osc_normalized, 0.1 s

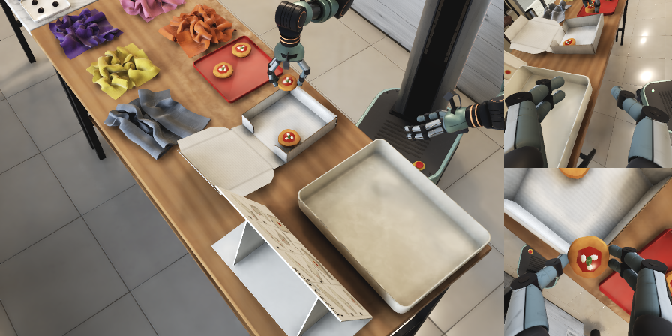R 553 -300 893, 10 5 -99, 46 -89 0, 57, tips 0 -37 145, 12 37 146, -12 38 146. L 559 118 955, 15 -79 -60, -96 4 -29, 69, tips 0 44 146, 12 -42 146, -12 -43 147. Base. Camera 1581 282 2133, -46 -33 -82, -55 83 -3

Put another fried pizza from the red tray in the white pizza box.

[0.069, 0.134, -0.007, -0.011, 0.021, 0.010, 0.33, 0.000, 0.000, 0.000, 0.000, 0.000, 0.000, 0.000, 0.000, 0.000, -0.001, 0.002, 0.000, 0.000, 0.000, 0.000, -0.11, 0.000, 0.000, 0.000, 0.000, 0.000, 0.000, 0.000, 0.000, 0.000, 0.000, 0.000, 0.000]
